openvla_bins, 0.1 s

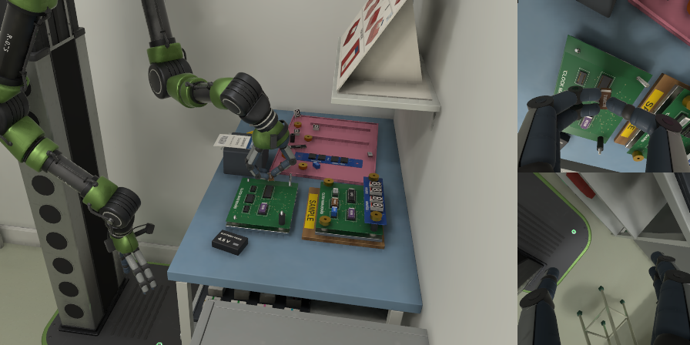R -321 276 1293, 22 91 34, 60 15 -79, 126, tips 0 -75 146, 12 74 147, -12 74 147. L 27 11 1231, -1 86 51, 99 -7 14, 6, tips 0 12 129, 12 -12 131, -12 -12 131. Base. Camera 1503, 2 -86 -51

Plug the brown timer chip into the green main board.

128 128 128 128 128 128 255 128 128 128 128 128 128 128 128 128 119 135 125 128 140 135 0 128 128 128 128 128 128 128 128 128 128 128 128
